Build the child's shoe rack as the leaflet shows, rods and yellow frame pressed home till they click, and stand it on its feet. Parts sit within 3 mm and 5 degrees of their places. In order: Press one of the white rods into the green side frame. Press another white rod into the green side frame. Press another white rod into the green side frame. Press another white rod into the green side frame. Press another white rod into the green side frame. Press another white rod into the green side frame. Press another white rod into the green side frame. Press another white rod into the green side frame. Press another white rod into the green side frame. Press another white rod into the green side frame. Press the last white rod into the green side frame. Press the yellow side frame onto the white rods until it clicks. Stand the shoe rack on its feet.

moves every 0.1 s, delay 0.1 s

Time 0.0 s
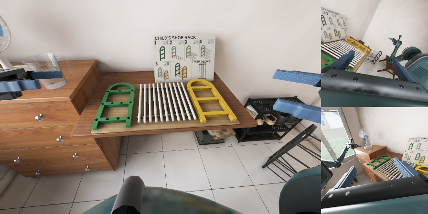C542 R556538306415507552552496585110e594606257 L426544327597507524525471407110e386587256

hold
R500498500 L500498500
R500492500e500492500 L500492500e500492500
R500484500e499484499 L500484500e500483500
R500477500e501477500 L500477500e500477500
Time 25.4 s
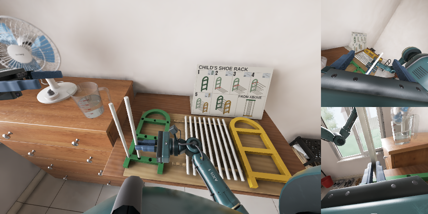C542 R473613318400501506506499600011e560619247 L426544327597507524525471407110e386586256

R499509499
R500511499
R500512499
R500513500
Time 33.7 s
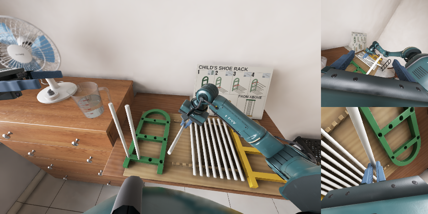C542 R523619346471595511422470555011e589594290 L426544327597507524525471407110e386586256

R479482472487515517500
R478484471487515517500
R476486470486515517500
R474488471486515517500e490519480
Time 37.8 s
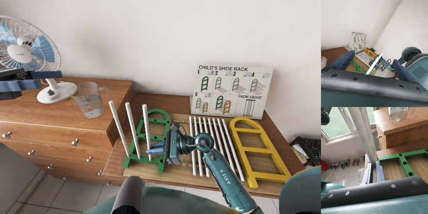C542 R485618316409540510511500599011e568617246 L426544327597507524525471407110e386586256

R500505499
hold
hold
R502500500
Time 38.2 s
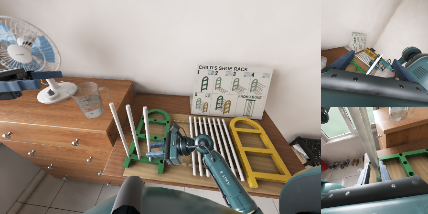C542 R485619316409540511511500599027e568617246 L426544327597507524525471407110e386586256

R508498500503497497500
R516497500506494493500
R521497503509490488500
R522499505512487485500
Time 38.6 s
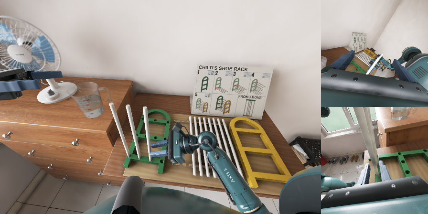C542 R489619316411546508505493600027e571617248 L426544327597507524525471407110e386586256

R523500508513485484500
R524500510513485483500e517489532
R526500513513485483500e515487532
R526501516513485483491e515485531
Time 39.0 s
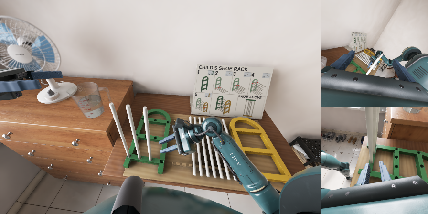C542 R499619319424565501481476595027e580612261 L426544327597507524525471407110e386586256

R527502519513485483500e515483531
R528502521513485484500e513483529
R528503523513485484500e512483526
R528504525513485483500e510482524
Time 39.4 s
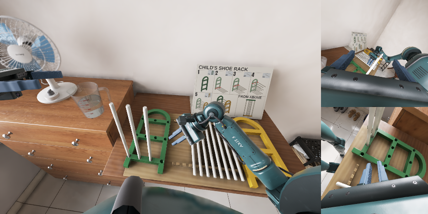C542 R511619327442581501454467582018e586606273 L426544327597507524525471407110e386586256

R527504526513485483500e509482522
R527505527513485483500e508483520
R526506526513486483500e507485517
R525507526514485483500e507486514
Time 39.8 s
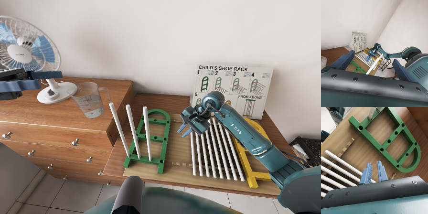C542 R522622339463593507429467563018e590598283 L426544327597507524525471407110e386586256

R523508526513485483500e506487511
R521508525513486483500e505489509
R519509523514486483500e505491507
R518510521514485483500e505493504
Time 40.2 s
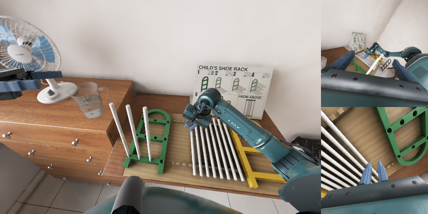C542 R532625349484597520411477540018e593593288 L426544327597507524525471407110e386586256

R515511519513485484500
R513513517513486484500
R509515512511488486500
R506515508508491490500
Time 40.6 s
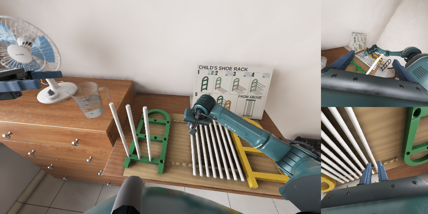C542 R538631357501593537402494517018e595590289 L426544327597507524525471407110e386586256

R503510504504496495500
hold
R499500499500500500500
hold
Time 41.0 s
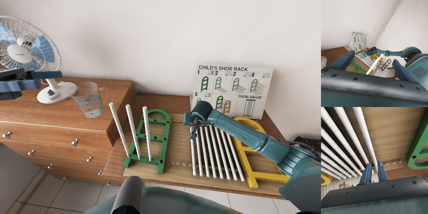C542 R539634358505591542401500511018e595590289 L426544327597507524525471407110e386586256

R500501500
R500508500
R500515500
R500518500
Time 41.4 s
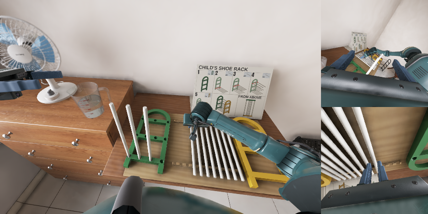C542 R539636358505591542401500511018e595590289 L426544327597507524525471407110e386586256

R499516500
R500513500
R500508500
R500504500
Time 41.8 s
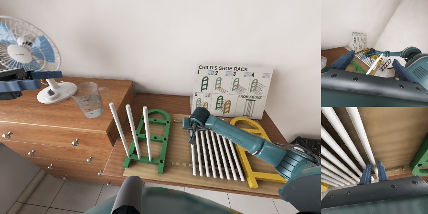C542 R539642358505591542401500511018e594592287 L426544327597507524525471407110e386586256

hold
R500500500
R500499500500500500483
hold
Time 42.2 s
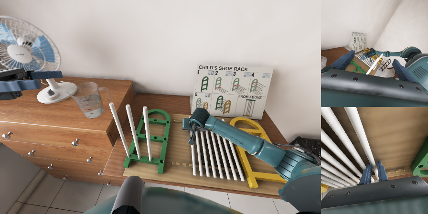C542 R539643358504591542401500511018e594592287 L426544327597507524525471407110e386586256

hold
hold
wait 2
R500491500
R500483500500500501500e501498501
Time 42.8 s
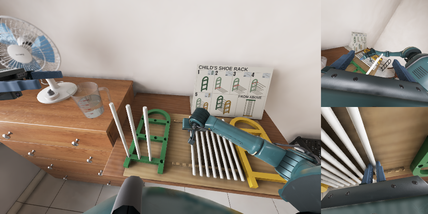C542 R539643358505591542401500511011e594592287 L426544327597507524525471407110e386586256

R499479498497503504500
R498481496494506507500
R496480494491510511500
R495480491488513515500
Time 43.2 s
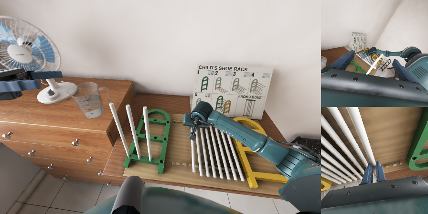C542 R538635358501592538401495515011e595591288 L426544327597507524525471407110e386587256

R493479487487515517500
R491479485487515517500
R489479481486515517500
R488479478486515517500
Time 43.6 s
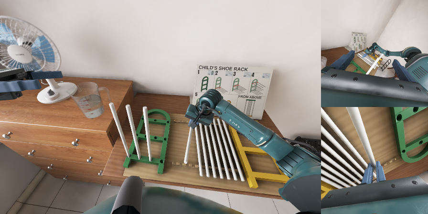C542 R536626353486596523410478537011e595590288 L426544327597507524525471407110e386587256

R486480476487515516500e499508491
R485481474487514516500e498511489
R483482471487514517500
R481483470487515517500
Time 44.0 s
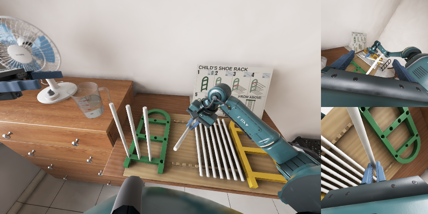C542 R530618343466594509427468560011e595593285 L426544327597507524525471407110e386587256

R479485470486515517500
R479488470486514516500
R478490471487514516500
R477492473487515517500e492519472
